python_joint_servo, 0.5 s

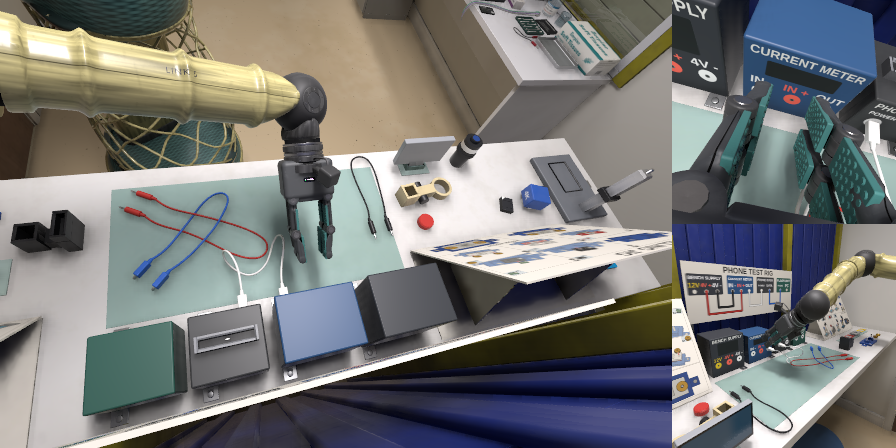R joints 105 34 64 103 -132 -84 -69, 883 -189 915, 65 -43 -63, -56 -83 -1, 31. Torso joints 570. Base. Camera 980 -389 1426, -17 45 -88, 73 65 20
arm.servo_j([1.827, 0.597, 1.123, 1.803, -2.305, -1.467, -1.203])
arm.gripper.move(0.031)
torso.move(0.570)
base.move(0.000, 0.000, 0.000)

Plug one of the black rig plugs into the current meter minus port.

arm.servo_j([1.785, 0.427, 1.223, 1.623, -2.083, -1.452, -1.294])
